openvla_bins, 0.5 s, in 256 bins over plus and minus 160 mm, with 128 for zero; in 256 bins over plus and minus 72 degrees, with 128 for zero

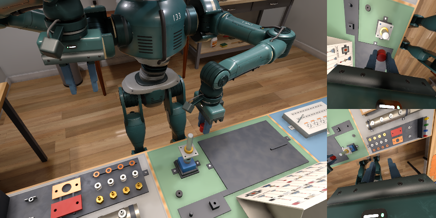R -181 -51 456, -5 74 67, -96 15 -24, 36. L 138 61 685, 0 74 68, -35 -63 69, 25. Base. Camera 1539, 0 -74 -68

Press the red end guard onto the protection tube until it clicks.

128 128 128 128 128 128 82 110 133 123 129 128 128 1 128 128 128
